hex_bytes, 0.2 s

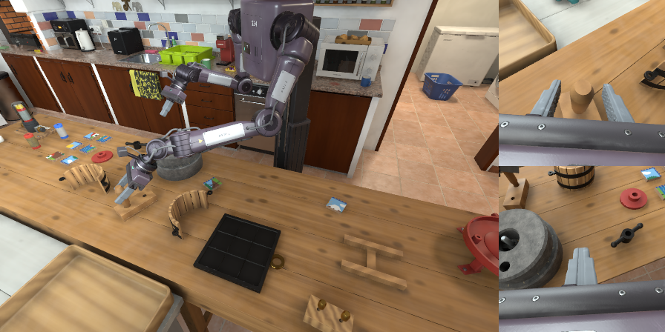R -393 457 972, -47 66 -58, -78 0 63, 0. L -440 545 550, -70 62 -34, -44 0 90, 56. Base. Camera 636, -1 62 79, 100 1 0

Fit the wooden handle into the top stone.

800800800800800800FFF80A805804800800800D9C800800800
